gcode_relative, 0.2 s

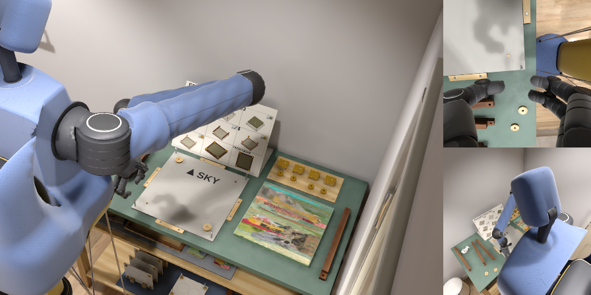R 395 -67 97, 0 0 -100, -99 15 0, 43, tips 0 -33 159, 15 32 160, -15 32 160. Base. Camera -647 -852 1571, 66 27 -70, 42 -91 5

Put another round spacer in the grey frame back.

G91 G1 X-0.8 Y23.9 Z-0.3 A0.0 B0.2 C2.9 S42.7
